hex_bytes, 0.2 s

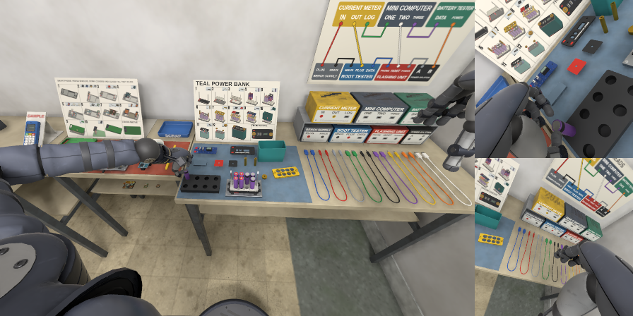R 316 181 223, 0 100 0, 34 0 94, 96, tips 15 -12 123, 21 106 124, 4 106 125, -13 107 122, -28 104 102. L -212 555 475, 0 100 0, -38 0 -92, 13, tips 18 -27 107, 18 -67 108, 6 -44 74, -10 -40 66, -21 -39 60. Base. Camera 620, 0 71 70, 100 0 0

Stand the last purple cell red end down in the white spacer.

8008008008008008000008008008008008008008008008008008008008008008008007FD856800800800DDD800800800800800800800800800800800800800800800800800800
